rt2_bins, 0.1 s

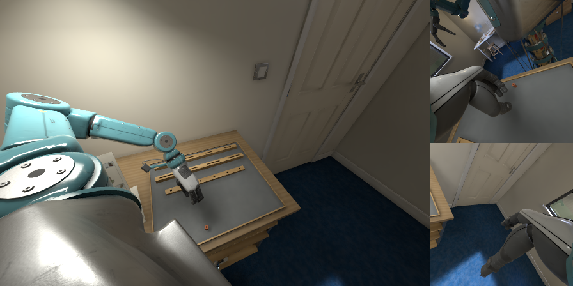R 429 -200 309, 0 0 -100, 100 0 0, 96, tips 15 -12 123, 21 106 124, 4 106 125. L 248 310 112, -3 -6 -100, -8 99 -6, 24, tips 15 -28 124, 24 -67 126, 6 -66 125. Base. Head 43 41. Camera 108 57 618, 55 51 -66, 68 -73 0

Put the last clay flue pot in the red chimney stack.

0 128 128 128 128 128 128 0 128 128 128 128 128 128 128 128 128 126 112 119 128 127 115 191 128 128 128 128 128 128 128 128 128 128 128 128 128 128
